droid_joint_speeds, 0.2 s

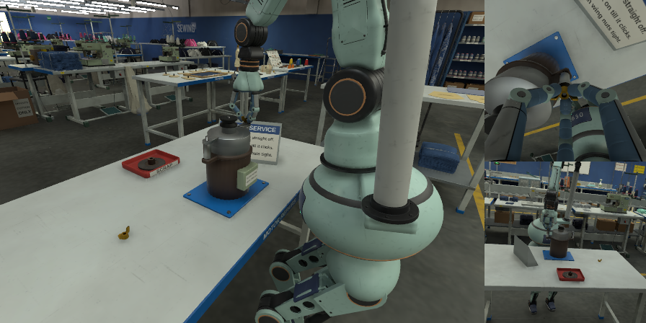R joints 24 -1 134 6 38 130, 274 -127 232, 1 0 -100, -93 -36 -1, 13, tips 0 -15 145, 11 6 144, -13 8 145. Torso joints 241. Base. Camera 18 650 467, 29 -85 -44, -94 -34 3

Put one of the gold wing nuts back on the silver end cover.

[0.00, -0.03, 0.00, 0.00, 0.03, 0.00, 1.00, 0.000, 0.049, -0.030, -0.052, -0.032, -0.040, 0.053, -0.025, -0.045, 0.000, 0.000, 0.000, 0.00]
